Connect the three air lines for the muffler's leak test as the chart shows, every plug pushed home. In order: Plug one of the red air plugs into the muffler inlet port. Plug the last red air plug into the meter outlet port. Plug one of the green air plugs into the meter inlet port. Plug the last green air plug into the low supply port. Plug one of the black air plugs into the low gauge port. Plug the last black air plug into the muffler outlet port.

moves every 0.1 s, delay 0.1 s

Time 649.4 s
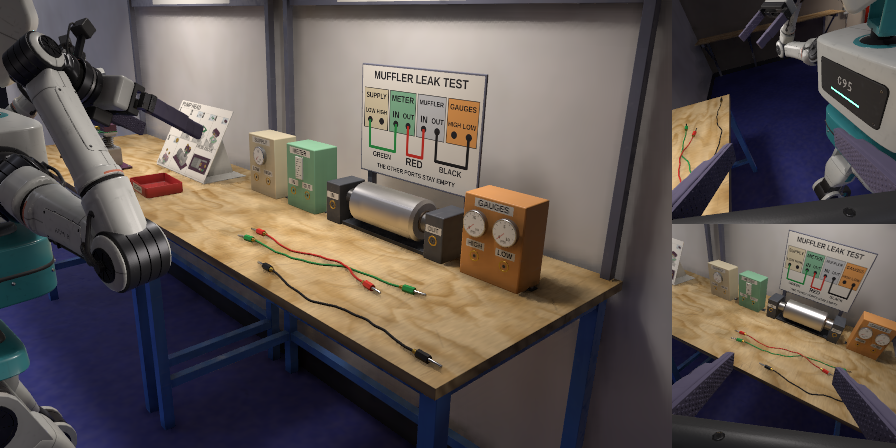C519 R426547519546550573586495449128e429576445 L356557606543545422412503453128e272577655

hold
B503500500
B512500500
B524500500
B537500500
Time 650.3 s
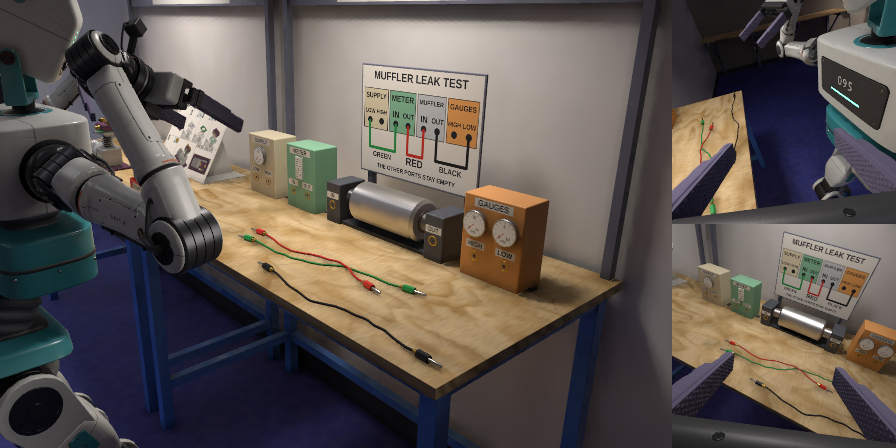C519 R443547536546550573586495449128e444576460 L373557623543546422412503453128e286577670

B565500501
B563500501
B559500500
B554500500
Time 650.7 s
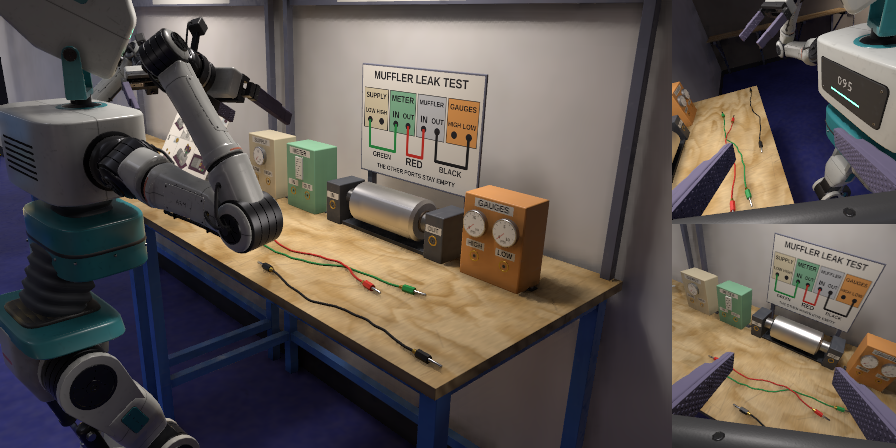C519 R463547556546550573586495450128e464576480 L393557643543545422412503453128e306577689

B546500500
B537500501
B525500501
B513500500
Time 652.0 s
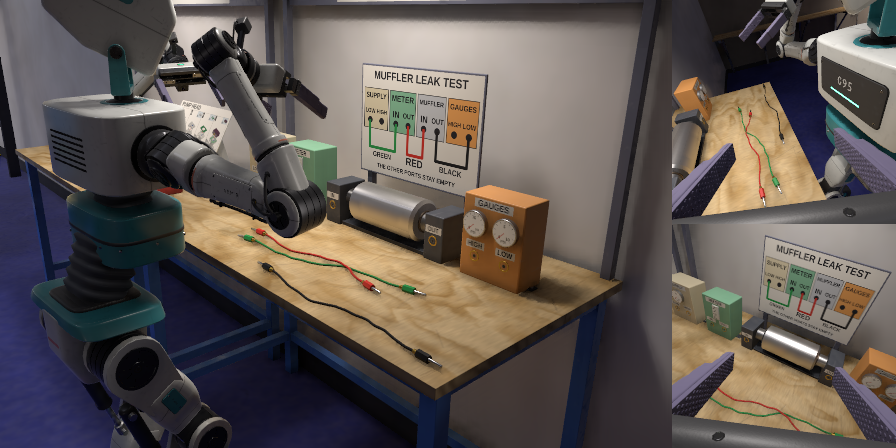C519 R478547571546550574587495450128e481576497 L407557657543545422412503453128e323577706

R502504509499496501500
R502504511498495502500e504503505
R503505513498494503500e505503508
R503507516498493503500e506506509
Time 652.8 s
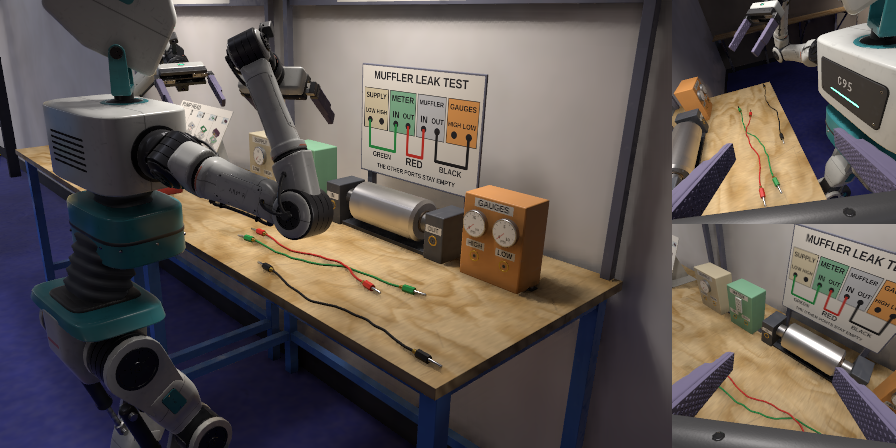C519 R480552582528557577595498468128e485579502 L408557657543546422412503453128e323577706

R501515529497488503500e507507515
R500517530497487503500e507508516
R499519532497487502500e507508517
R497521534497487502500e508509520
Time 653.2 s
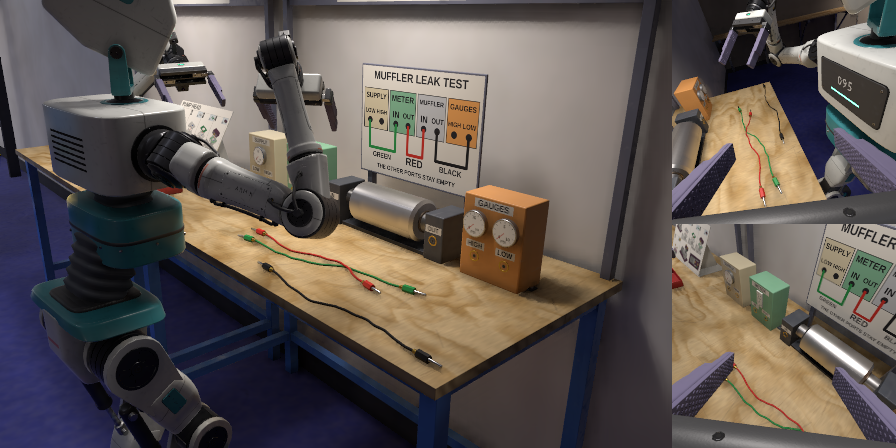C519 R481559594511563577599501485128e488582508 L408557657543546422412503453128e323577706

R495524534496486501500e508508521
R493526535496486501500e507506520
R491528535496486501500e506505519
R489530534496486500500e505504518
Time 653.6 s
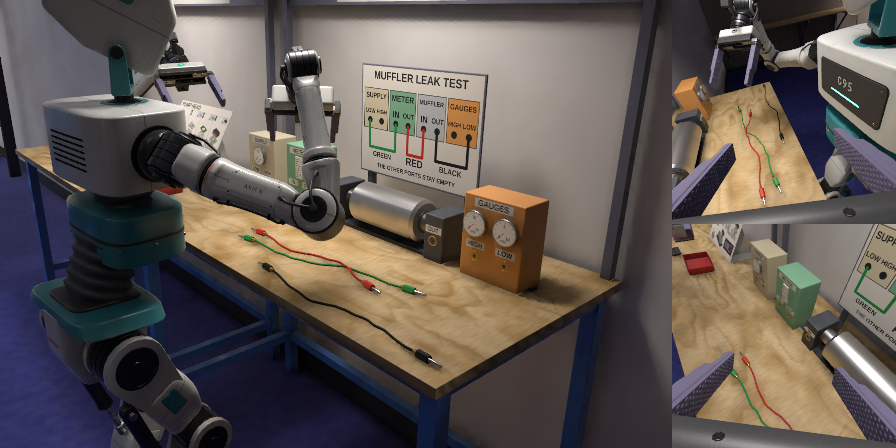C519 R479570609493568573600503506128e491585517 L408557657543546422412503453128e323577706

R486533533496486499500e505504519
R485535531496486498500e505503520
R484536529496486498500e504503520
R483536526496487498500e504499519
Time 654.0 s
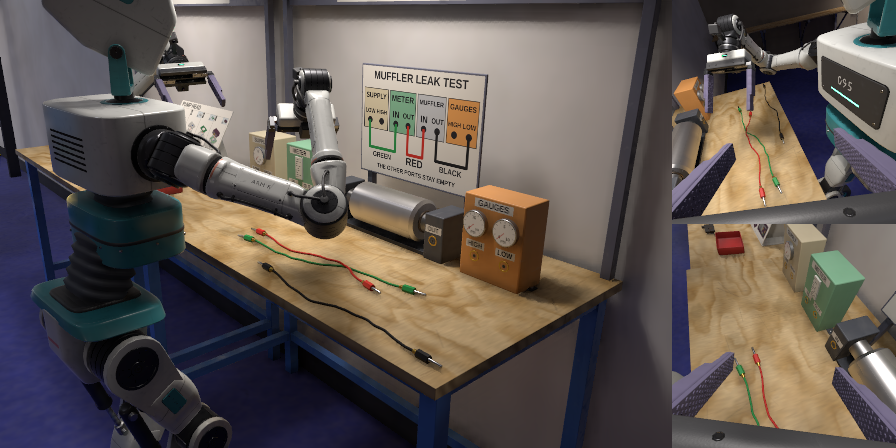C519 R473584624479573565596504527128e494587526 L408557657543546422412503453128e323577706

R482537523495487497500e504499518
R483538520495487496500e503500519
R483537517496488496500e502500517
R484536513496489497500e502499514
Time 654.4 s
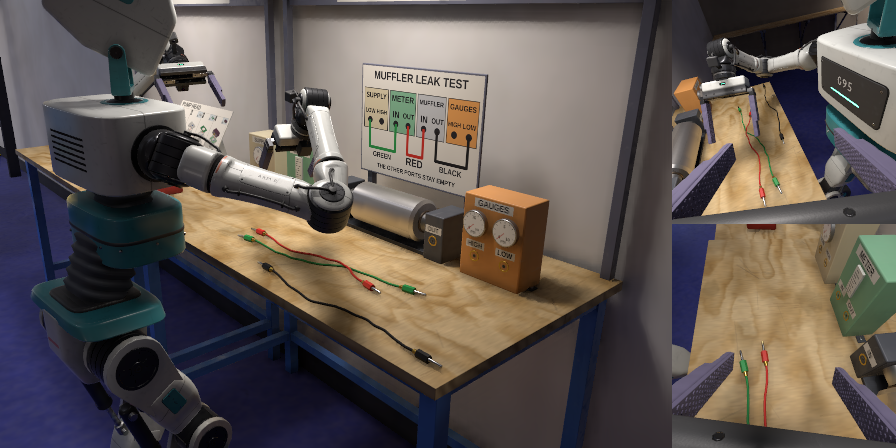C519 R465600634470579554589503546128e495587535 L408557657543546422412503453128e323577706

R486534510496490496500e502497513
R487532507496490496500e502497512
R489530505497491496500e501498511
R491527503497492496500e501498510
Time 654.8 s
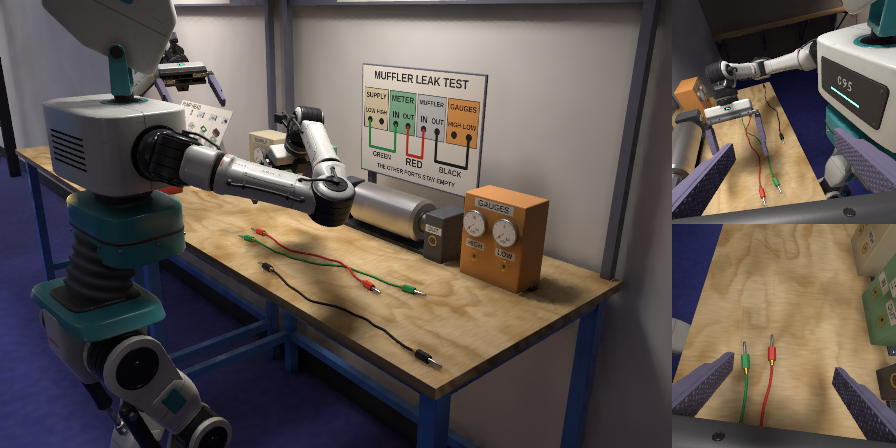C519 R459615639466583543580501560128e496586541 L408557657543546422412503453128e323577706

R492523502497493497500e501497508
R494519501498495498500e500498507
R496515500498496498500e500499505
R497511499499497498500e500499504
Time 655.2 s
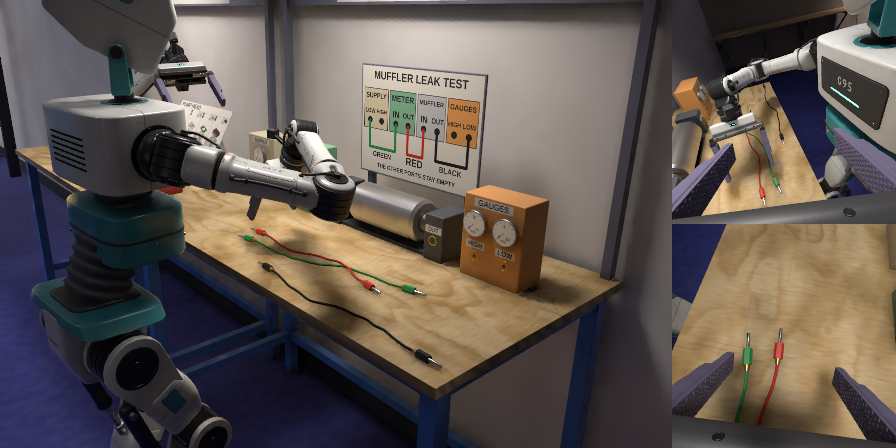C519 R455626640466587536573500568128e496585545 L408557657543545422412503453128e323577706

R498506500499498499500
hold
hold
R500500500
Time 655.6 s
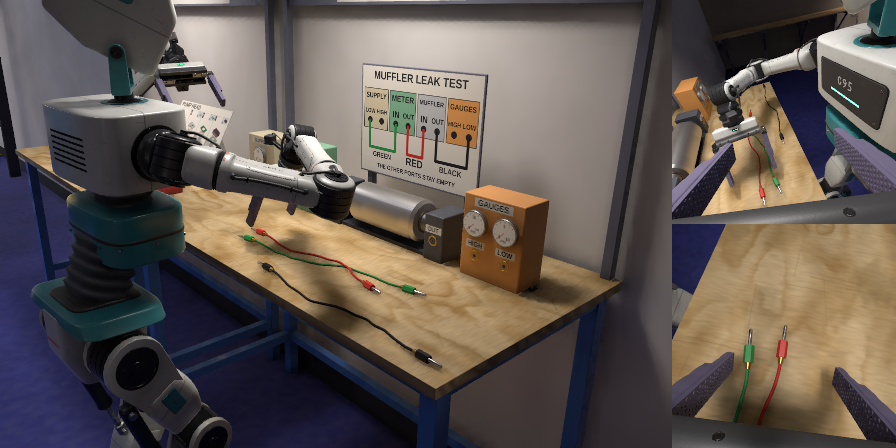C519 R454629640466588534571500571128e496585546 L408557657543545422412503453128e323577706

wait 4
R498503501500500500460
R495506503500500500460
R493508506501500500460
R493510507
R493511506500501499500
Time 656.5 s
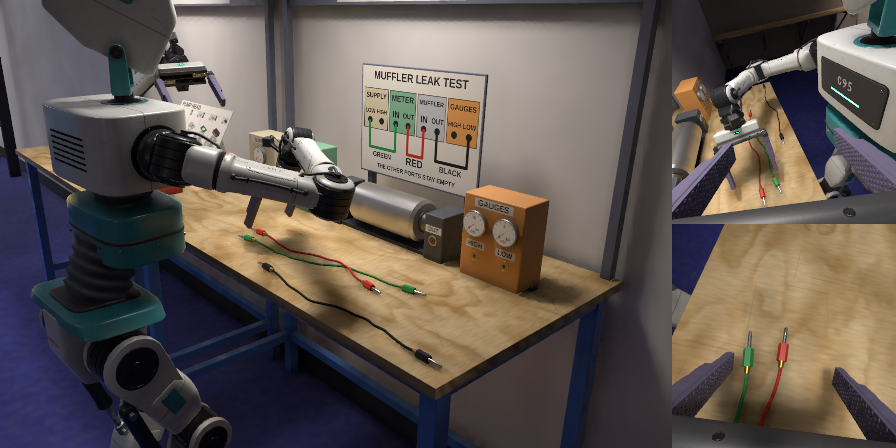C519 R453631641466588534571500571128e496586547 L408557657543545422412503453128e323577706

R493511506
R494510506500501500460
R496510505500500500460
R495511504500500500461
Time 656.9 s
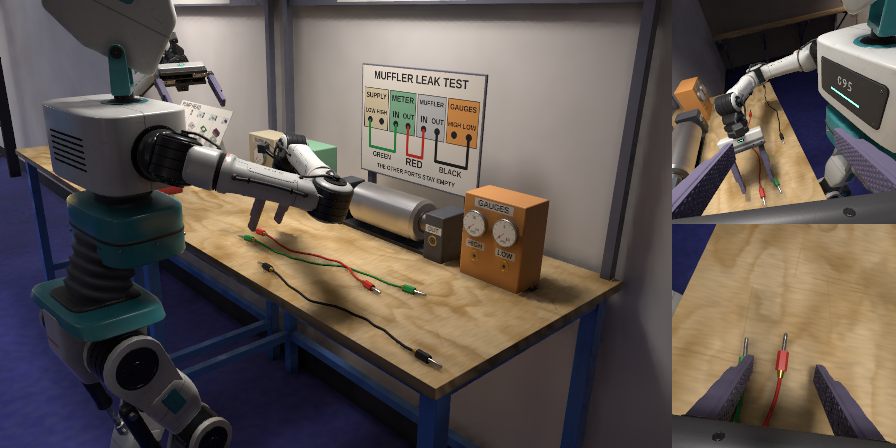C519 R450636644467588534572500570069e495588550 L408557657543545422412503453128e323577706

R495513505
R497513503
R499511501
hold
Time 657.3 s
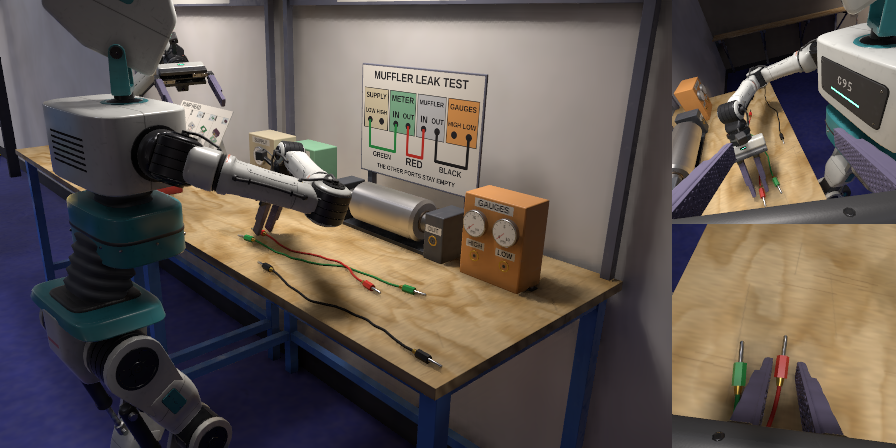C519 R448641646467588534572500570030e494591552 L408557657543545422412503453128e323577706

R501504500500500500470
hold
hold
hold
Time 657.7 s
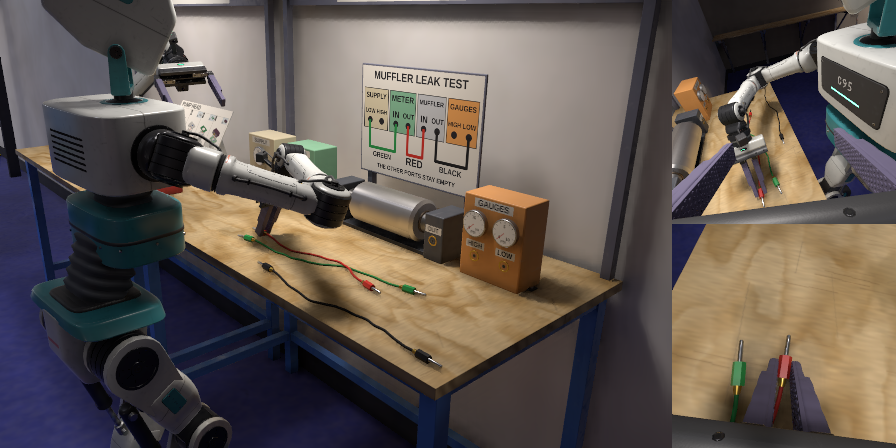C519 R448642646466588535571500570016e494591552 L407557657543545422412503453128e323577706

hold
R500504500
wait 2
R501498500
R501491500500501500500
R502484502501505501500
R504481502501510501500
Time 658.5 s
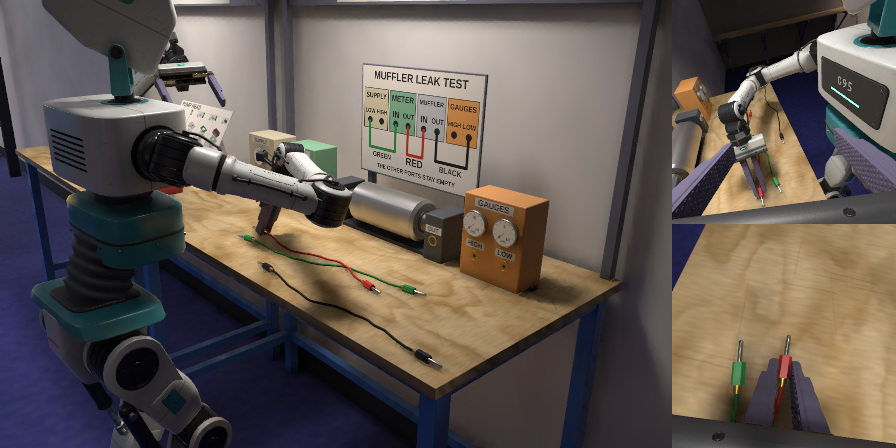C519 R448640646467588535572500569015e494591552 L408557657543545422412503453128e323577706

R505481503500514501500
R506482503500516502500
R507483504500517503500
R509483504500518502500
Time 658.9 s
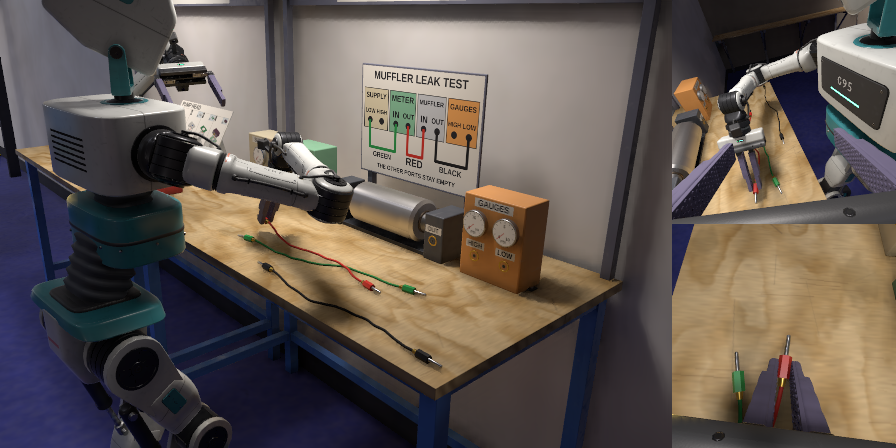C519 R450632647472587541584501554015e495588550 L408557657543545422412503453128e323577706

R511485505500518502500
R513486505500517502500
R516489505500517502500
R517491506500518502500
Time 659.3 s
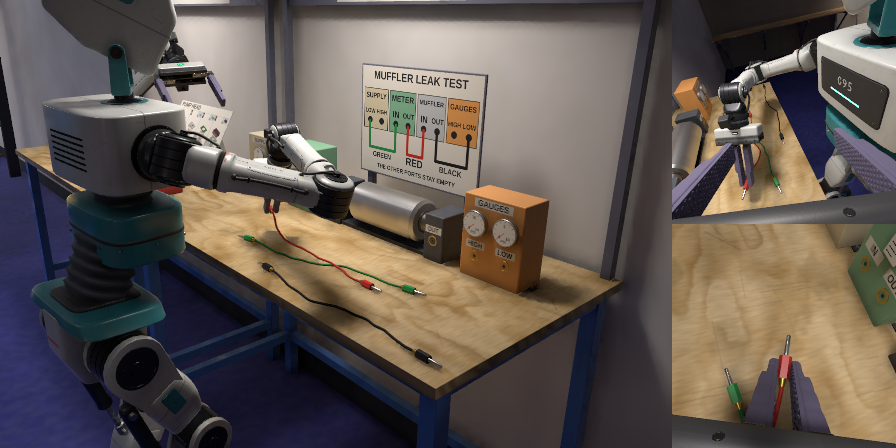C519 R455626649481586547595504530015e496586550 L408557657543545422412503453128e323577706

R518493507500518502500
R518495507500517502500
R519498507501517502500
R519499507501518502500
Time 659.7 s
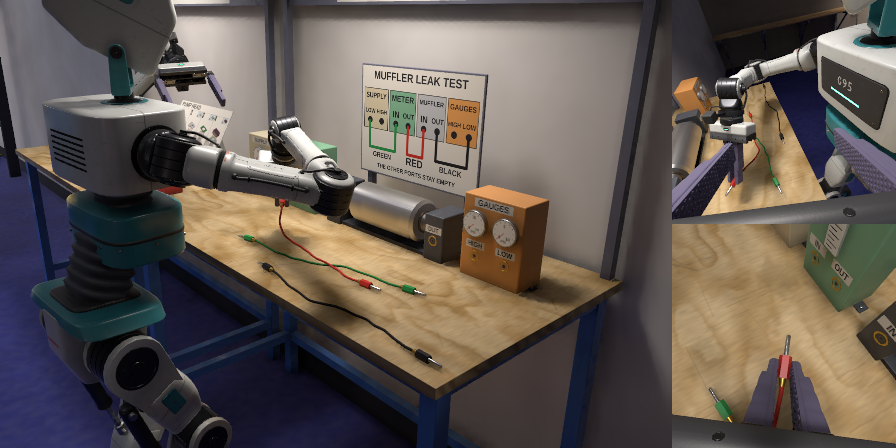C519 R463622652491586551600507504015e496584550 L408557657543545422412503453128e323577706

R519500507500518502500e500497505
R519501507500518501500
R518503507500517501500
R518504507500517502500
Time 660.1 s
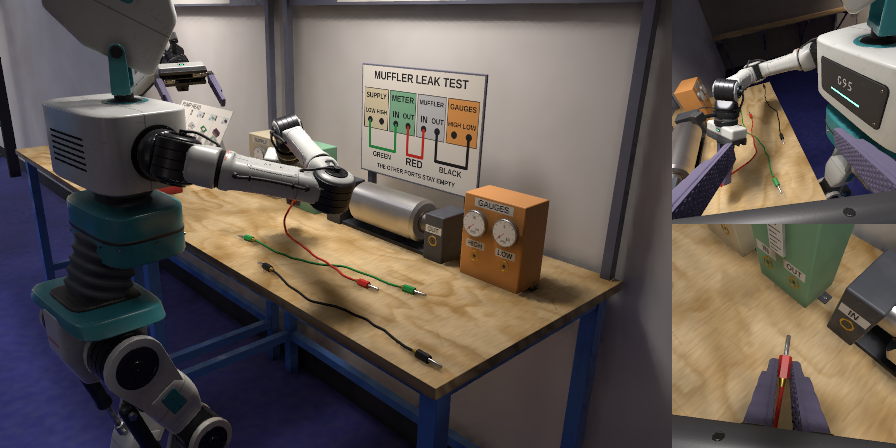C519 R471622655503585552597510477015e496584552 L408557657543545422412503453128e323577706

R518505507500518502500
R517506508500518502500
R516507508500517502500
R515509508500517502500
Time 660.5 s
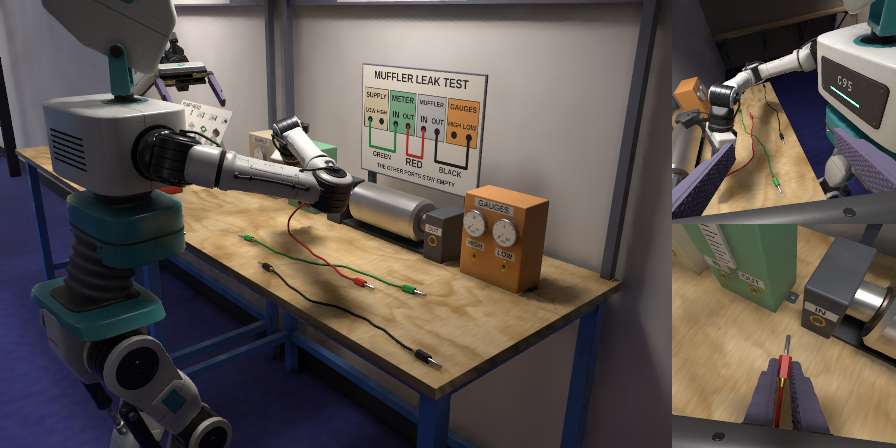C519 R479625658514586550587514453015e495585556 L408557657543546422412503453128e323577706

R513509507500518501500
R510509506500517501500
R507507504501514501500
R506505502501511501500
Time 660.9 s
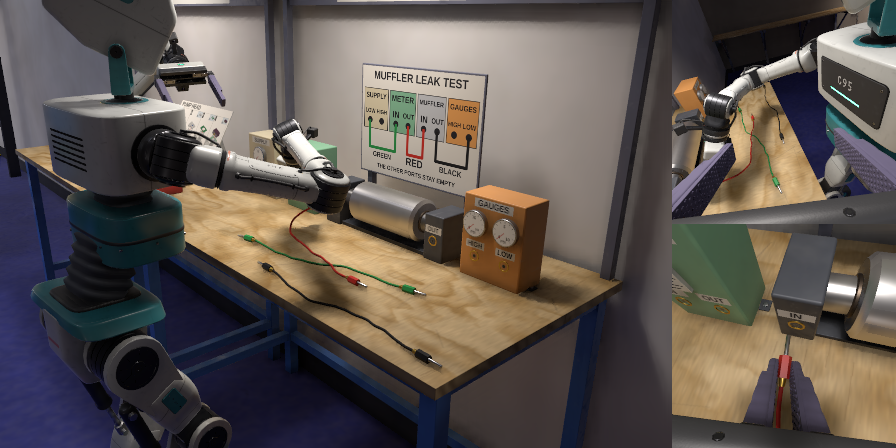C519 R484628661524586545572516432015e493587562 L408557657543546422412503453128e323577706

R503502501500506501500
R501501501
R500500500500501500500
hold
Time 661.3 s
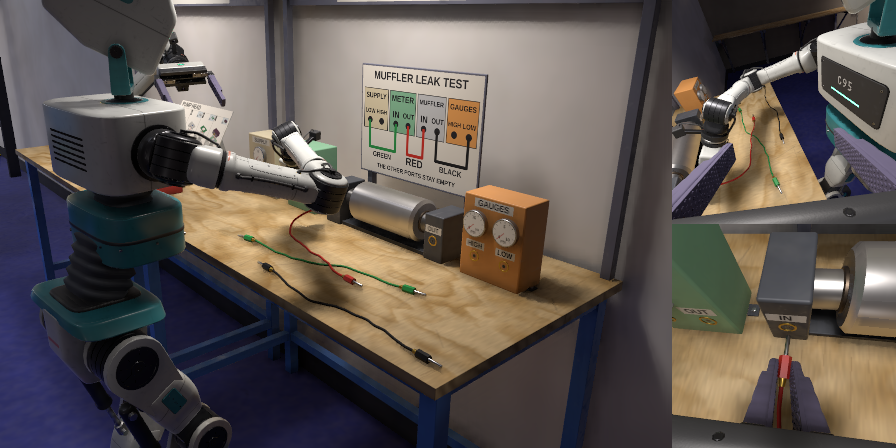C519 R486630662527586542564517425015e493588564 L408557657543545422412503453128e323577706

hold
R501500503500499500500
R503500505
R503500505500499500500
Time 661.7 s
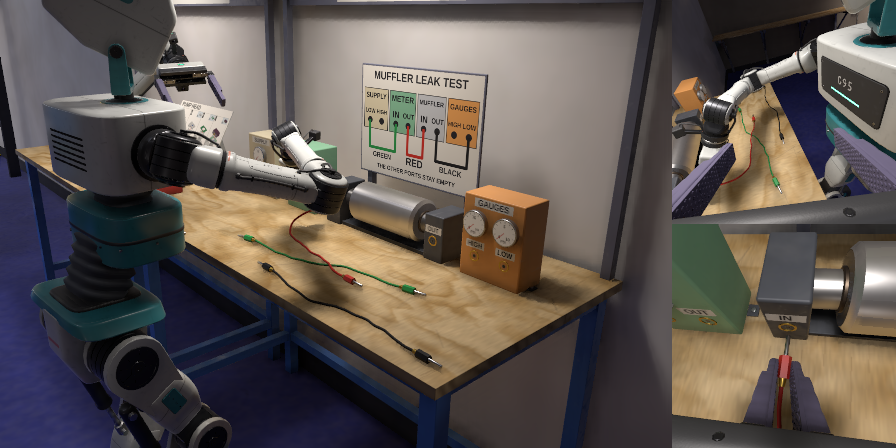C519 R486630662528586543564517425015e493588565 L408557657543545422412503453128e323577706

R504500504500499500500
R505500505
R507500507
R509500508
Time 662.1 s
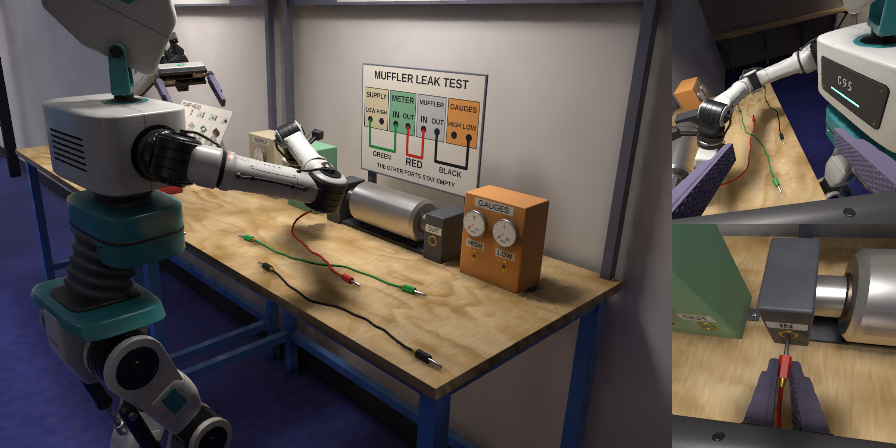C519 R488630664527586543565517425015e492588566 L408557657543545422412503453128e323577706

R510500508
R510500508
R511500509
R511500510
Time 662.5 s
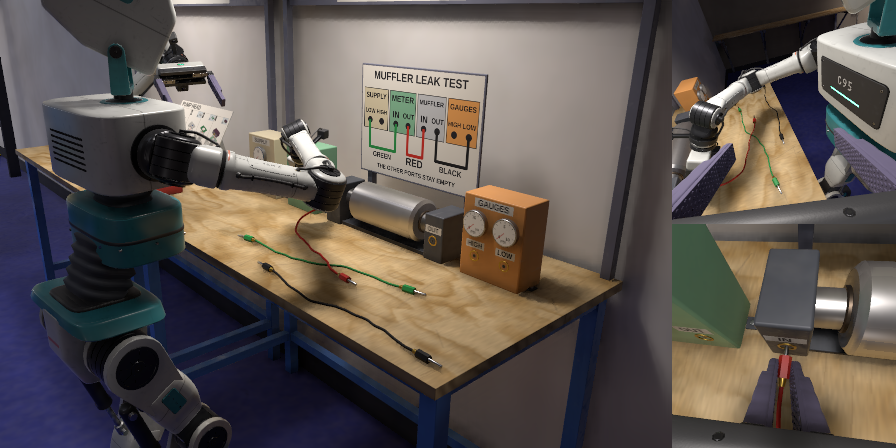C519 R491630667526587542565517425015e492587568 L407557657543546422412503453128e323577706

R513500511
R511501510
R508500507
R505500504502500499500
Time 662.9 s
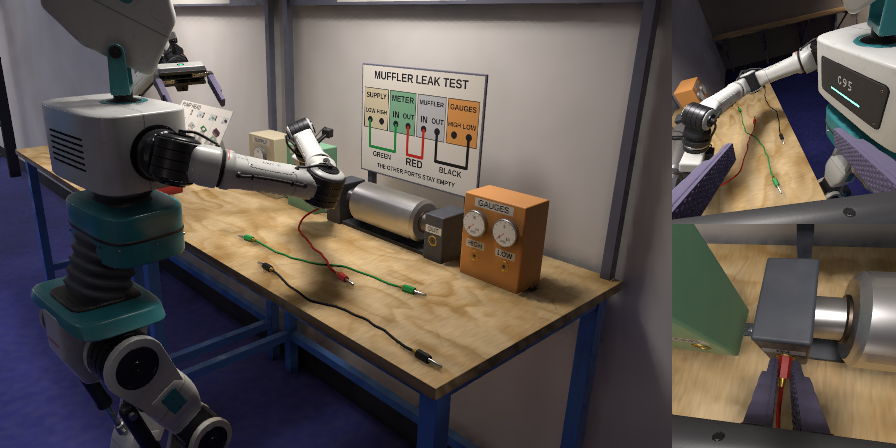C519 R493630669526587541564516425015e491587569 L407557657543546422412503453128e323577706

R502500502
R499500500
R498500499
R497500498
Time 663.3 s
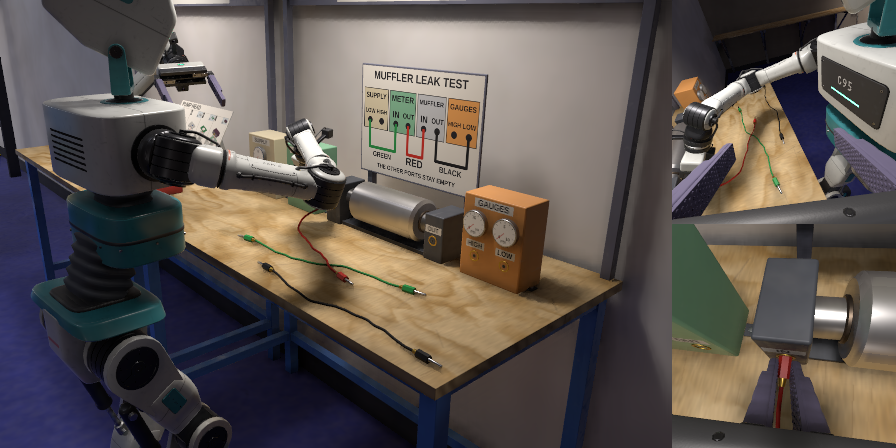C519 R493630669526587542564517425015e492587569 L408557657543545422412503453128e323577706

hold
hold
R499500500
R500500500500500500520
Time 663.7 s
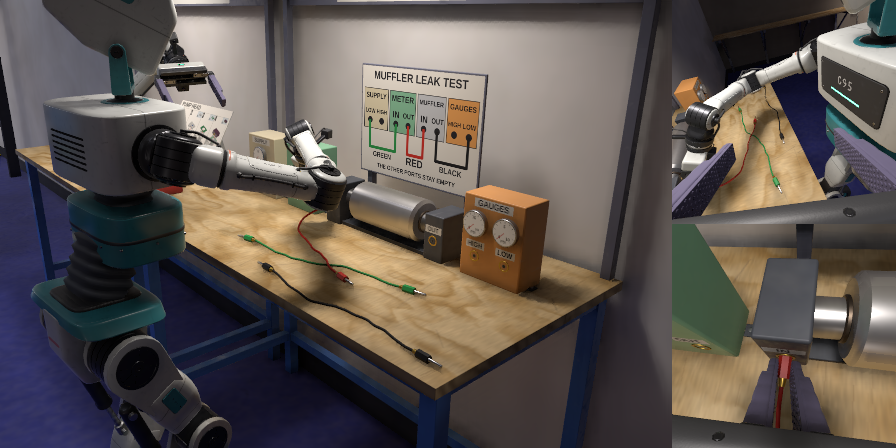C519 R493630669527586543564517425015e492587568 L408557658543545422412503453128e323577706

hold
R500500500
hold
hold
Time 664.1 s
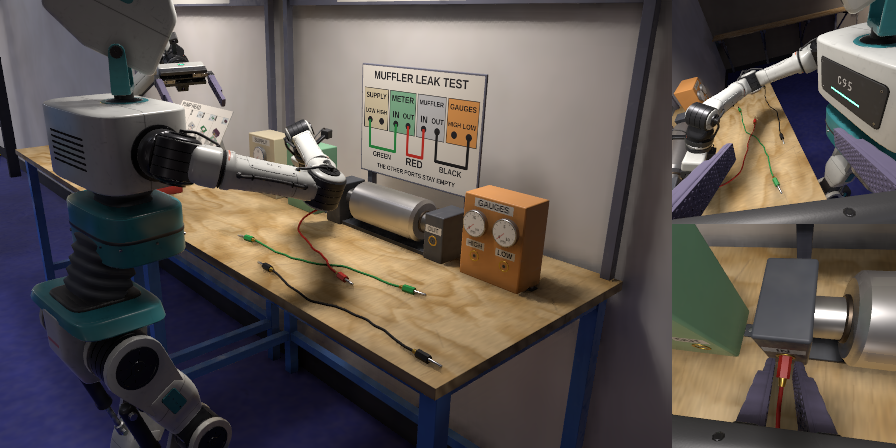C519 R493630669527586543564517425034e492587568 L408557657543545422412503453128e323577706

hold
R500499500
R497495496
R493489491
R489483485499505500500
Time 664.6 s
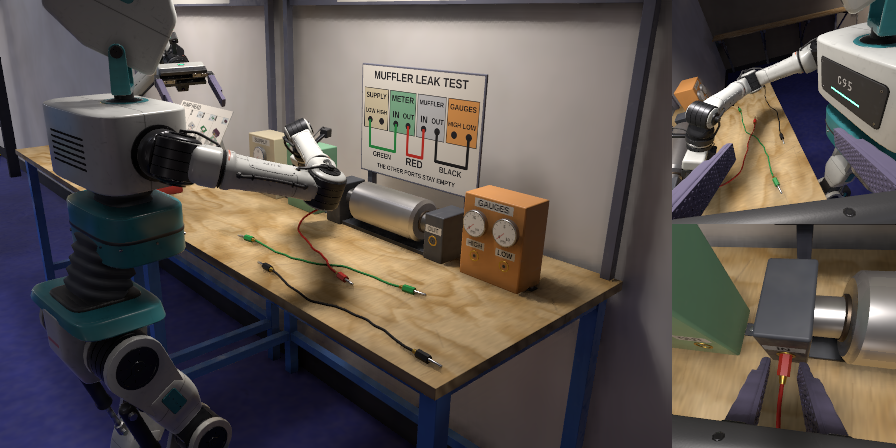C519 R492629668527586543564517425035e492587568 L408557657543545422412503453128e323577706

R487480480498511501500
R489480475498515501500
R493483470498518501500e503489500
R499488466497519501500
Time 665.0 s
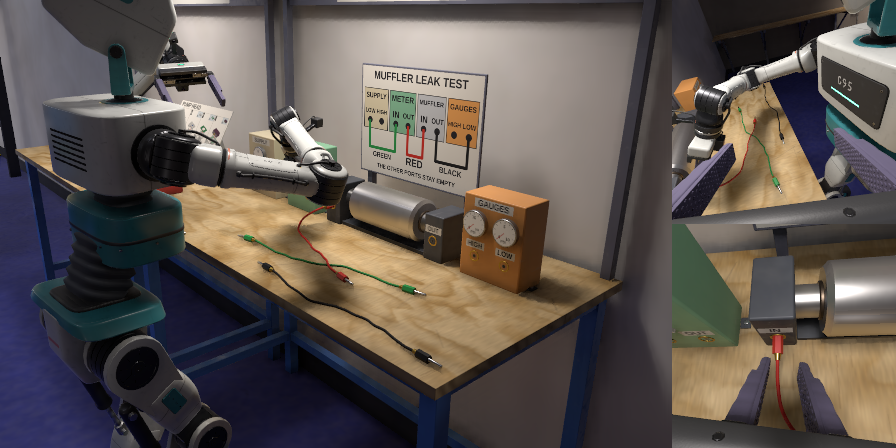C519 R488620659533587537551516415035e493584567 L408557657543545422412503453128e323577706

R503494464497519501500e505490491
R507498463497519501500e506484488
R509500463497519501500e508479483
R510501463497519501500e507478483
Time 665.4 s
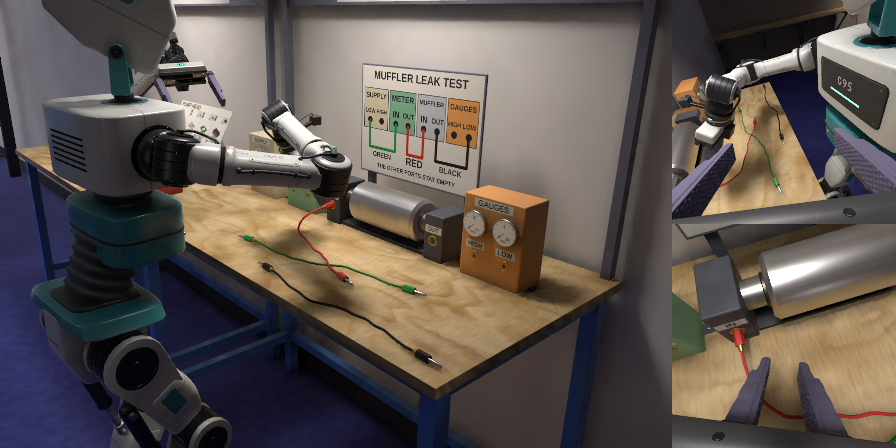C519 R489618643541588523525514404035e495579564 L408557657543545422412503453128e323577706

R510502463497519501500e506479482
R509502463497518501500e504480484
R509501463497518501500e504478483
R509501464498519501500e502478482
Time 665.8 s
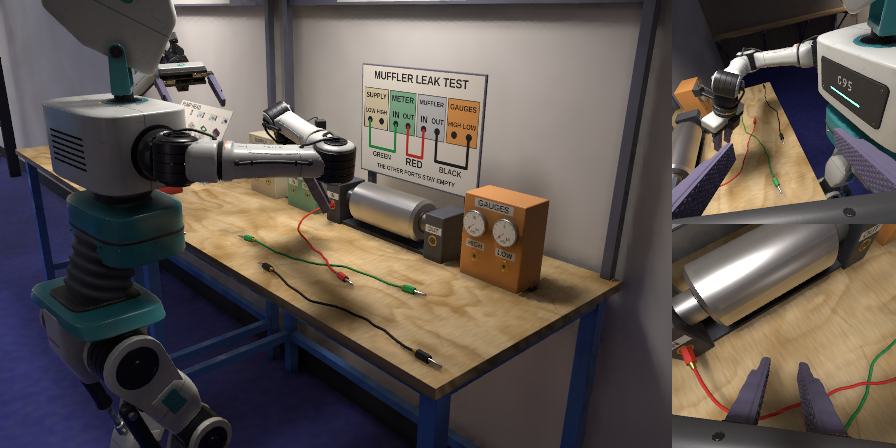C519 R494618627544589508497511401035e498570556 L408557657543545422412503453128e323577706

R509501464498519501500e501478482
R508502463497518501500e500482483
R508502463497518501500e499481482
R507503464498519501500e498481482
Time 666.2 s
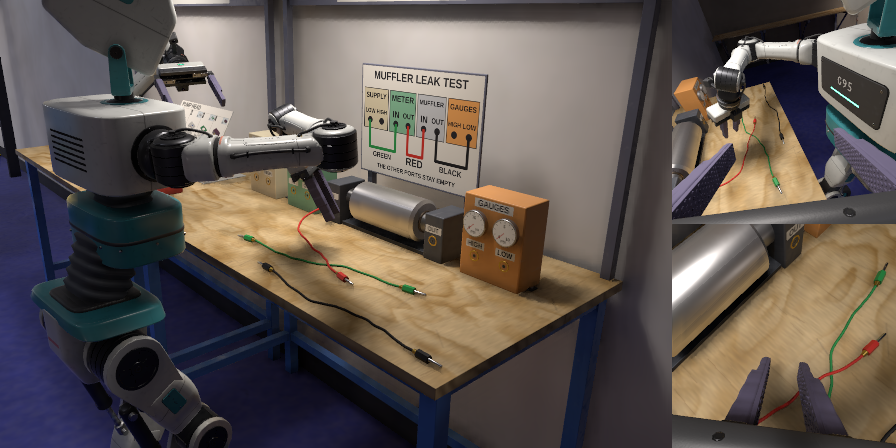C519 R497619611543590494470508405035e498561548 L408557657543545422412503453128e323577706

R506505464498519501500e498488482
R505508464497518501500e498492483
R504511465497518501500e499497482
R502513466498519501500e499503482
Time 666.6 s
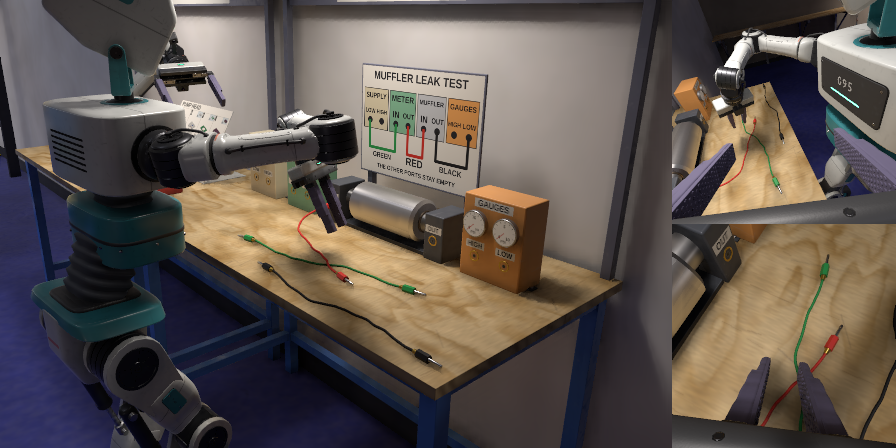C519 R500622595538590479444504417035e498555539 L408557657543545422412503453128e323577706

R501515466497519501500
R501514469497518501500
R500512473498518501500
R500510479498515500500
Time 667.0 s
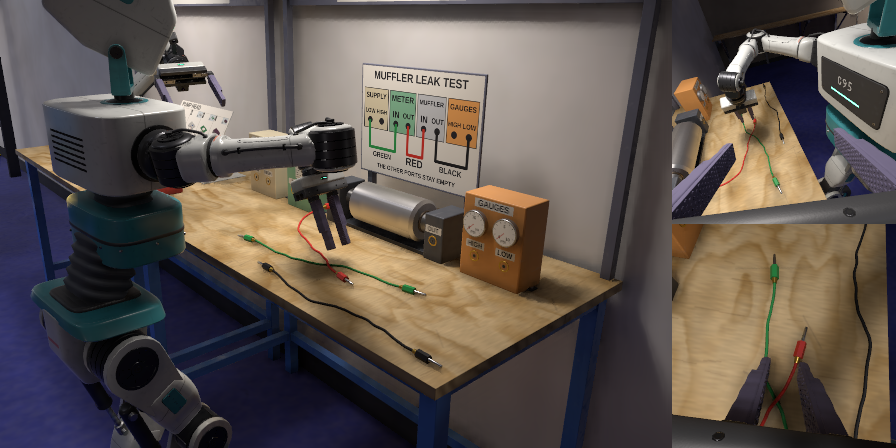C519 R501628581529590467423501436035e497557532 L408557657543545422412503453128e323577706

R500507485498512500500
R500503492
hold
R499500500500500500500
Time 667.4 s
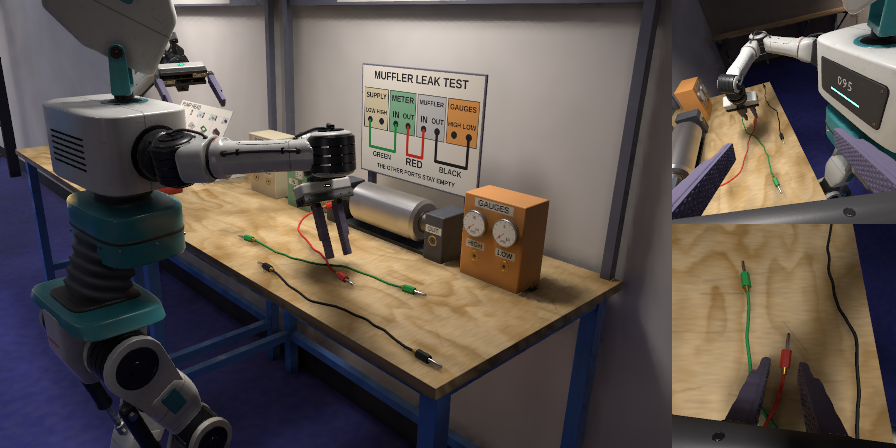C519 R500630576524589461415500447035e497559529 L408557657543545422412503453128e323577706

hold
hold
R501508497500500500494
R503515494
R504521491500499500500
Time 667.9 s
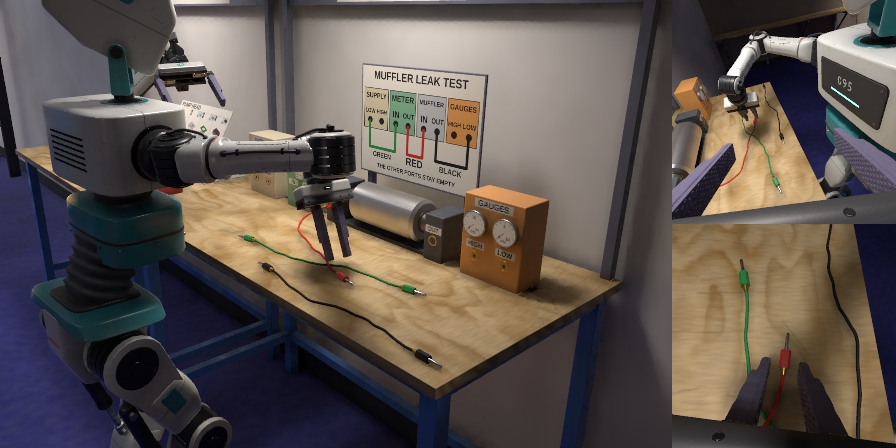C519 R500633575524589461415500448035e497560528 L408557657543545422412503453128e323577706

R504522491
R503519494
R502513498
R500507500
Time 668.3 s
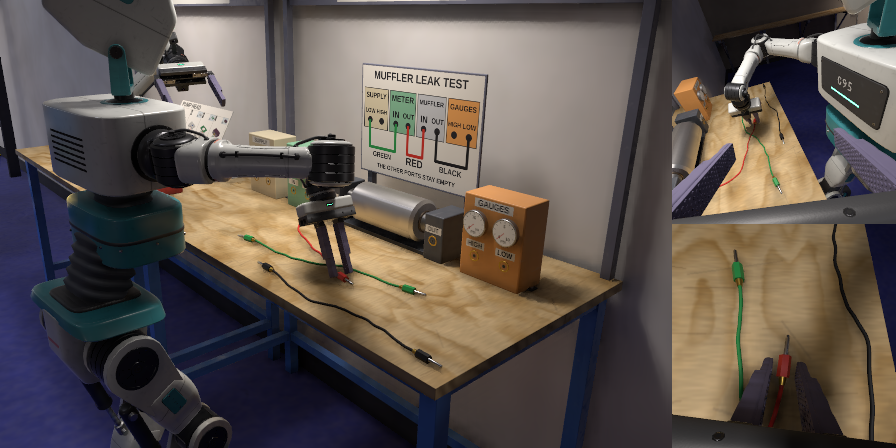C519 R502641572524589461415500447029e496563526 L408557657543545422412503453128e323577706

hold
hold
R500501500500500501471
hold
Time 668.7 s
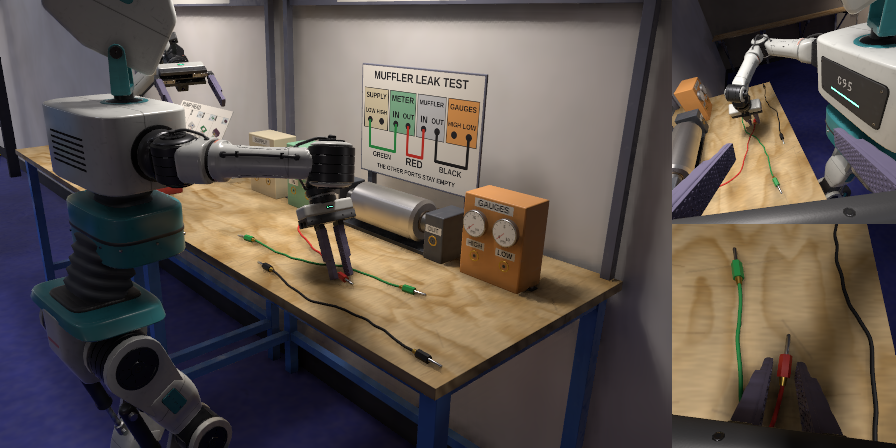C519 R502642572524589461415500447029e496564526 L408557657543545422412503453128e323577706

R500501500501500500500
hold
hold
hold
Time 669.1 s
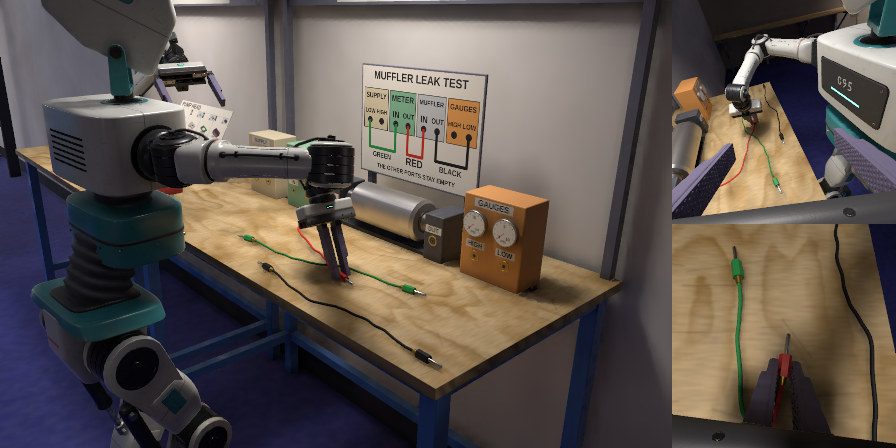C519 R502642572524589462415500447016e496564525 L407557657543545422412503453128e323577706

hold
hold
R498491506
R495481513500499500500
R492472521501495500500e502486517
